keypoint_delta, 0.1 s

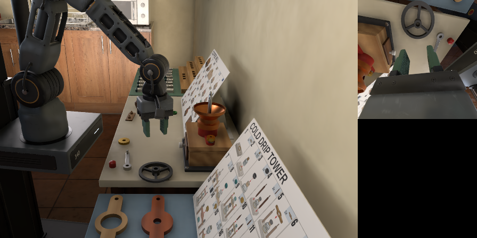R -59 405 820, 0 100 0, -93 0 -37, 42. Base. Camera 547, 1 41 91, 100 -3 0

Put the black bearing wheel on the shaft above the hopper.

R500553482500500498500500498 B500500500
